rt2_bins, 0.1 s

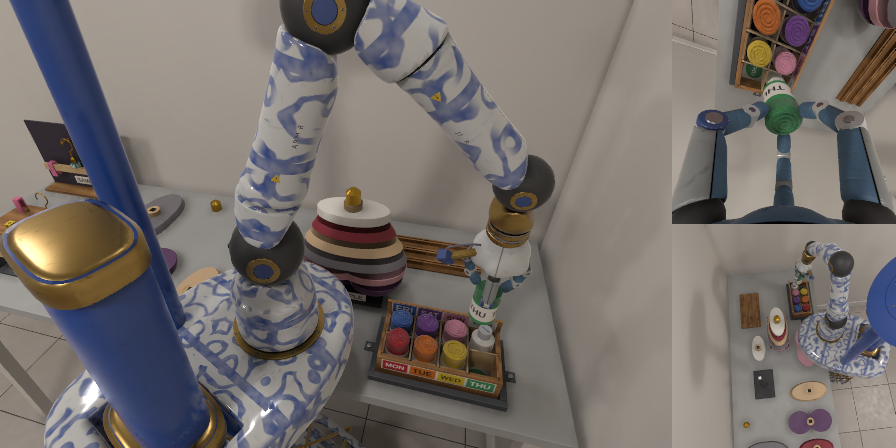R 322 -267 226, 21 5 -98, 95 24 21, 40, tips 0 -28 146, 23 14 146, -25 14 146. Base. Camera -227 -375 740, 62 51 -60, 63 -78 -2

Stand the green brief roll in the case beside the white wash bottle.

0 122 120 118 128 128 128 209 128 128 128 128 128 128 128 128 128 128 128 128
